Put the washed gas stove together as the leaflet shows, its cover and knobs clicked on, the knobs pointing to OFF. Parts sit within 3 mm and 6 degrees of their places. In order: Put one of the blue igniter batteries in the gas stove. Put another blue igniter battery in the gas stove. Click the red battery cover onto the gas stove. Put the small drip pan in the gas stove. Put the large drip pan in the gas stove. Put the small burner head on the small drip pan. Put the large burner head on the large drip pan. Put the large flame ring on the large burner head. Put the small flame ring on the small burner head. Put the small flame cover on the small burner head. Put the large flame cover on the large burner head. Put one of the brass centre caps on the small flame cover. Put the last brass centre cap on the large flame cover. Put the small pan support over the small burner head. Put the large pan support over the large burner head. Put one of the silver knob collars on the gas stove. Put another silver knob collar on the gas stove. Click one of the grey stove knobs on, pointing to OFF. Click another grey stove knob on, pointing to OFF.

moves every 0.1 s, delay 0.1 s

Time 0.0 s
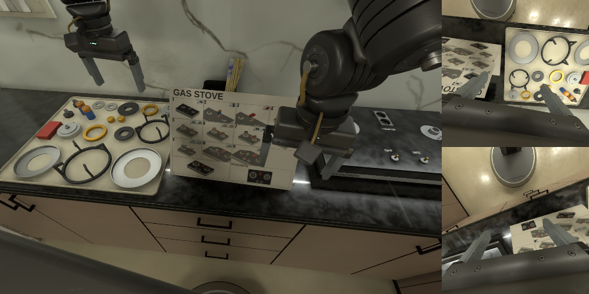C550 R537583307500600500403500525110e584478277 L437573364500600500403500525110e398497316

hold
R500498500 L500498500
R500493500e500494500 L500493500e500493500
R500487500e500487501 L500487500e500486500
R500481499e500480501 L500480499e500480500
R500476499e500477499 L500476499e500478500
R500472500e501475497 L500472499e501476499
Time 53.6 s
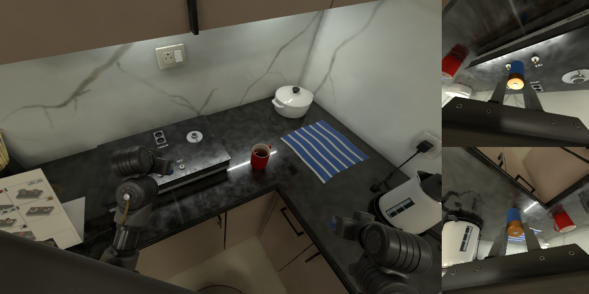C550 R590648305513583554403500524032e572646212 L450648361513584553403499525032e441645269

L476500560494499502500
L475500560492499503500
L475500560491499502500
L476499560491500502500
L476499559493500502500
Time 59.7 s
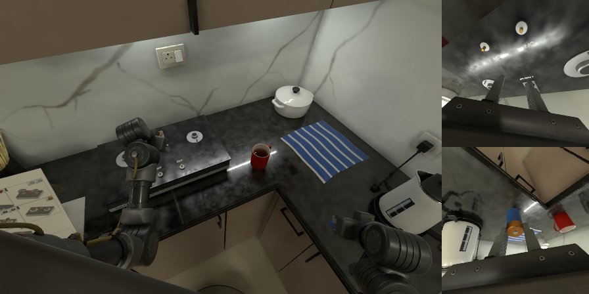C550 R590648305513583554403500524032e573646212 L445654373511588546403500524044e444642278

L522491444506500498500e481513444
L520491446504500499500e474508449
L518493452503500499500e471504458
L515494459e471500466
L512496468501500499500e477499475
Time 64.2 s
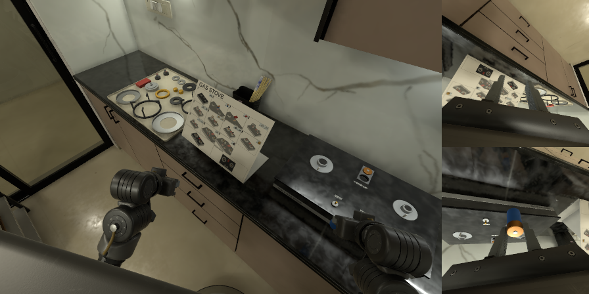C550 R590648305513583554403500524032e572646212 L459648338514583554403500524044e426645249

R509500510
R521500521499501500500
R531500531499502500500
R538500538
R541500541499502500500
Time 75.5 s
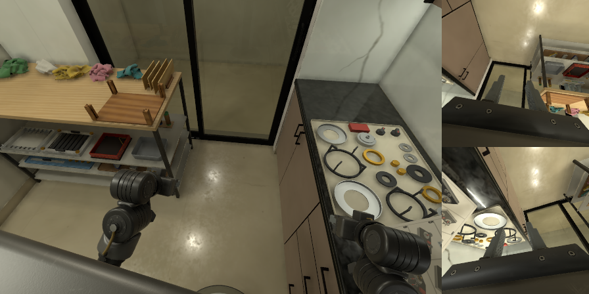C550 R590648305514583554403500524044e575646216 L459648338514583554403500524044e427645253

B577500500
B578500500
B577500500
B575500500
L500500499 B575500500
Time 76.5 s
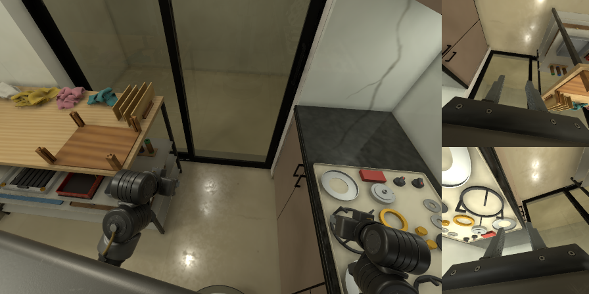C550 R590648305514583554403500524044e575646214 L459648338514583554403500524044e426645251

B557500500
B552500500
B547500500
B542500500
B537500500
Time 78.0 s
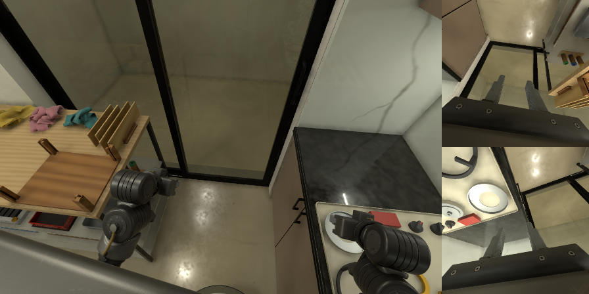C550 R590648305514583554403500524044e574646212 L459648338514583554403500524044e426645249

R514507504498499500540
R529514508495499500540
R542520512494498500540
R551524515493498499540
R556527516490498500531
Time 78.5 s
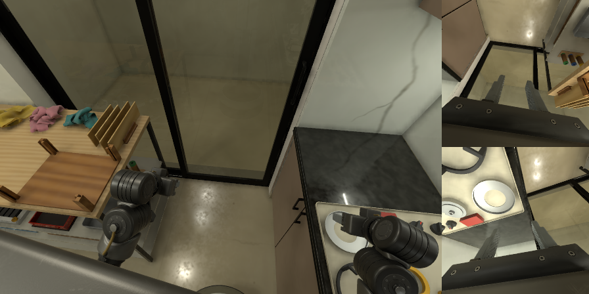C550 R603654309512586550402502521081e570646225 L459648338514583554403500524044e426645249

R558528515486498501500
R559528514483498503500
R559527513481498504500
R557526512481498505500
R554525512481498505500
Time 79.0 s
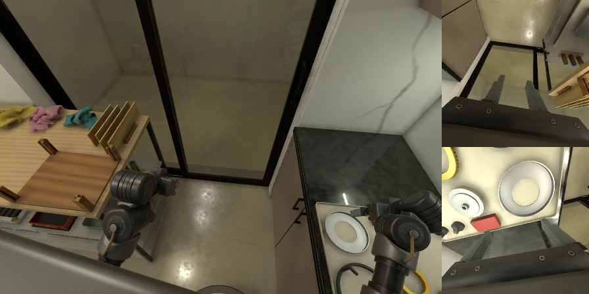C550 R632668317506597525401502516105e587639249 L459648338514583554403500524044e426645249

R548522511485498504500
R542518510488498502500
R533514508491498501500
R526510506494499500500
R514506503497500500500
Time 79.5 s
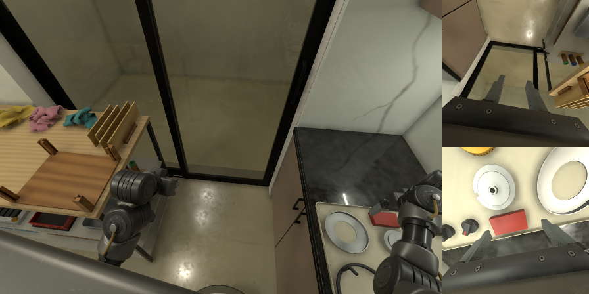C550 R653678321500600502401499512105e602628263 L459648338514583554403500524044e426645249

R505502501
hold
hold
hold
hold
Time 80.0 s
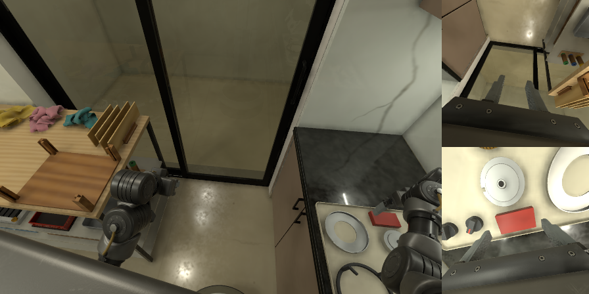C550 R656679322500600500401500512105e605625266 L459648338514583554403500524044e426645249

R498512499
R497523498500499500500
R497525499
R500518500501499499500
R500512500
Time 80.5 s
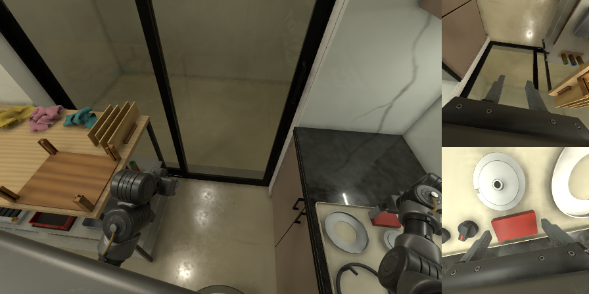C550 R655687322500600500401500512105e603625266 L459648338514583554403500524044e426645249

R500508500
R500504500
R500501500500500500477
R500500500
R500500500
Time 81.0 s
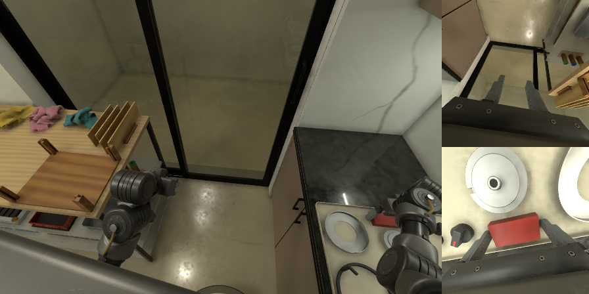C550 R655691322500600500401500511093e603625266 L459648338514583554403500524044e426645249

hold
hold
hold
R500489500
R500477500
R500463500501501500500
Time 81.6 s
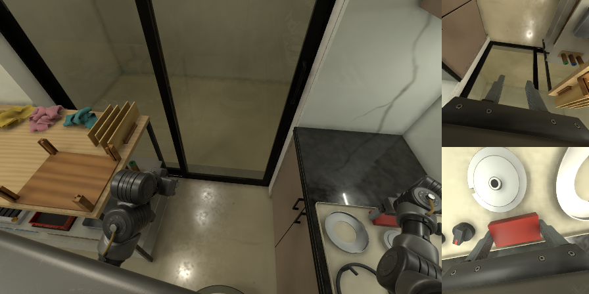C550 R655686322500600501401500511090e603626265 L459648338514583554403500524044e426645249

R497456499503501499500
R484455496508501498500
R468460493513502496500
R454469489517503495500
R447477487519503494500
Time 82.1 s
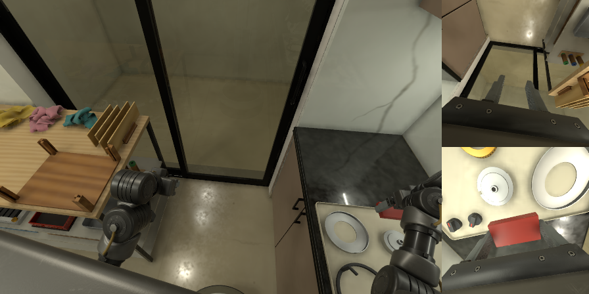C550 R647667320505599515401503514090e598632257 L459648338514583554403500524044e425645249

R444482487519502495500
R444482487518502496500e452521459
R445482486516502498500e457515459
R445483485514502499500e464511458
R445483485511502501500
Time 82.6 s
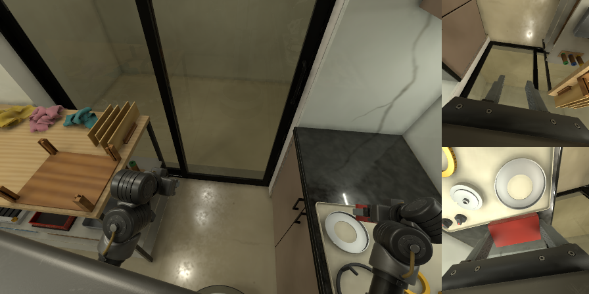C550 R616656312514588546402505520090e573645232 L459648338514583554403500524044e426645249

R447484486508502502500
R454486487505502502500
R461489489502502502500
R469491491502501502500
R476493494503501501500
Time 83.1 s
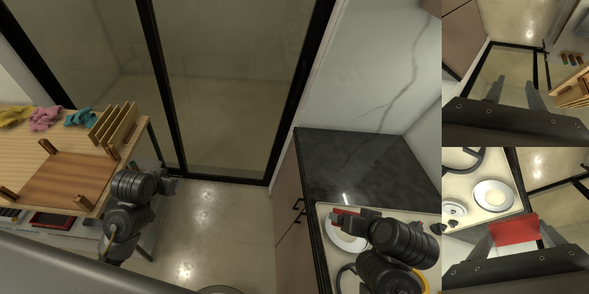C550 R594649306514584553403501524090e575646214 L459648338514583554403500524044e426645249

R485496497
hold
hold
hold
hold
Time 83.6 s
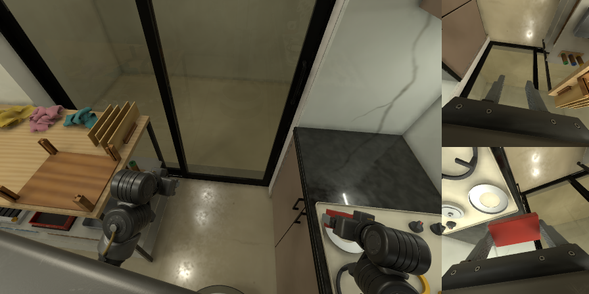C550 R590648305514583554403500525090e575646212 L459648338514583554403500524044e426645249

hold
B499500500
B494500500
B488500500
B481500500
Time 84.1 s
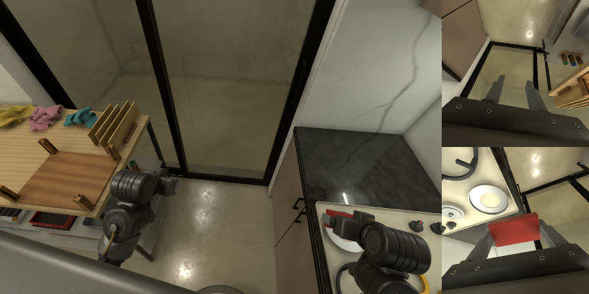C550 R590648305514583554403500525090e575646211 L459648337514583554403500524044e426645249

B475500500
B469500500
B463500500
B458500499
B452500499
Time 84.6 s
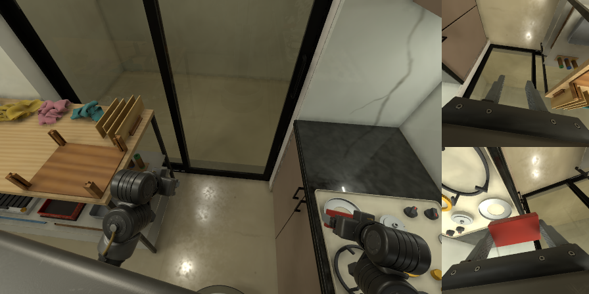C550 R590648305514583554403500525090e575646211 L459648338514583554403500524044e426645248

B447500499
B442500500
B439500500
B435500500
B431500499
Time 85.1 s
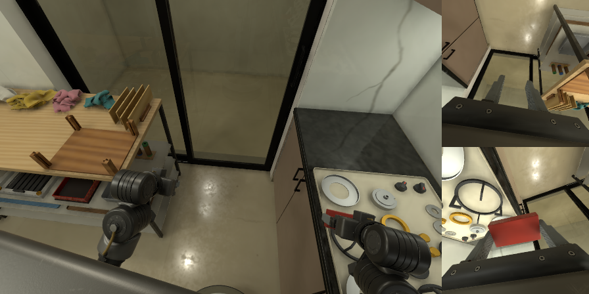C550 R590648305514583554403500525090e576646215 L459648338514583554403500524044e427645252

B429500499
B427500499
B425500500
B424500500
B423500500
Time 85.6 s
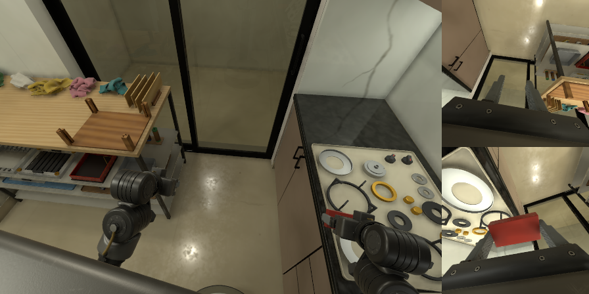C550 R590648305514583554403500525090e575646212 L459648338514583554403500524044e426645249

B423500499
B425500499
B425500499
B427500500
B430500500
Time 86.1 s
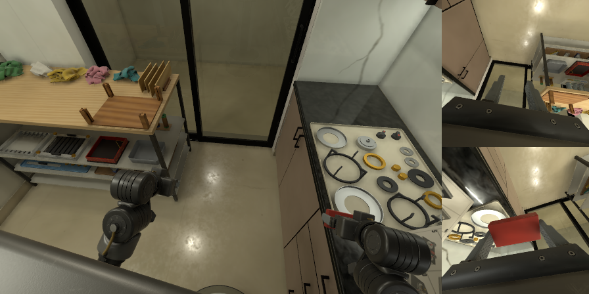C550 R590648305514583554403500525090e575646212 L459648338514583554403500524044e426645249

B433500499
B435500499
B439500499
B443500500
B448500500
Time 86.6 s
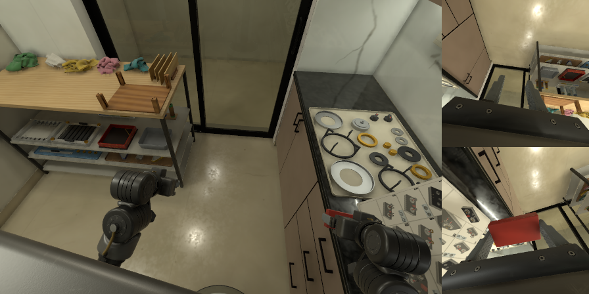C550 R590648305514583554403500525090e576646215 L459648338514583554403500524044e426645252

B453500500
B458500500
B464500500
B470500500
B477500499
